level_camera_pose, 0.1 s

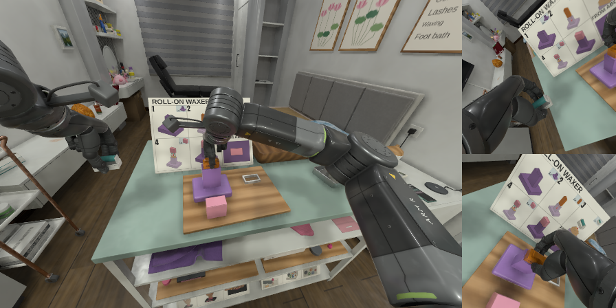R -48 291 394, 0 100 1, -23 -1 97, 18, tips 15 30 124, 24 63 125, 7 64 125, -10 43 56, -22 42 51. L -274 225 283, 0 100 0, 25 0 -97, 18, tips 16 -30 124, 24 -63 125, 6 -63 125, -10 -43 56, -22 -42 51. Camera 429, 3 55 84, 100 -5 0
R488573348500600501477499597018t500500500i500500500m500500500r500500500l500500500 L432556321500600500525500403018t500500500i500500500m500500500r500500500l500500500

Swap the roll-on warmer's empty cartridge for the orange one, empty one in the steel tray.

R488573348500600501477499597019t500499500i500501500m500501500l501499501 L432556321500600500525500403003t502476491i498512496m499512495
